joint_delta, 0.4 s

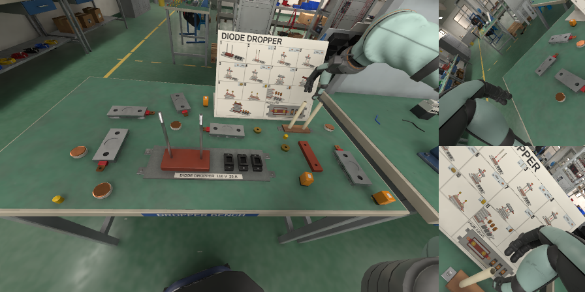R joints 101 105 -71 98 109 -80 59, 569 -469 168, 0 -1 -100, 96 -27 0, 32, tips 12 17 104, 20 62 105, 5 62 105. L joints 120 107 -57 102 143 -112 55, 467 372 323, 0 0 -100, -98 20 0, 81, tips 13 10 103, 18 -89 104, 3 -90 105. Torso joints 117. Base. Camera 237 -27 392, 60 -25 -76, -29 -95 9

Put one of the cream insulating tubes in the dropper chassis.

R479499492504487533496499t500500500i500500500m500500500
